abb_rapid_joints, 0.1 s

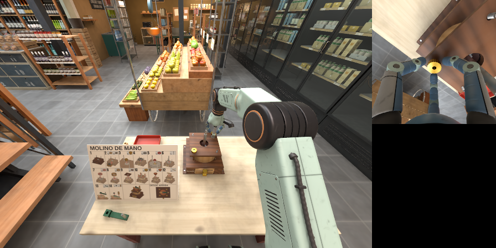R joints -4 36 68 -1 66 -101, 591 41 178, 0 0 -100, -26 96 0, 39, tips 0 -27 146, 24 14 146, -24 14 147. Torso joints 222. Base. Head 0 41. Camera 59 210 717, 75 0 -66, 0 -100 0
MoveAbsJ [-3.9,36.3,68.0,-0.7,65.6,-101.1], vmax, fine, tool0;
g_MoveTo 39.2;
Set_thumb [0.0,-27.2,146.3];
Set_index [24.0,13.8,146.1];
Set_middle [-24.3,13.7,147.1];
Set_torso [221.6];
Set_base [0.0,0.0,0.0];
Set_head [-0.1,41.4];

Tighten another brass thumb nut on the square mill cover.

MoveAbsJ [-3.9,36.4,68.0,-0.7,65.7,-129.1], vmax, fine, tool0;
g_MoveTo 39.1;
Set_thumb [0.0,-26.8,146.4];
Set_index [23.5,14.5,146.2];
Set_middle [-24.6,14.1,147.0];
Set_base [0.0,-0.1,0.0];
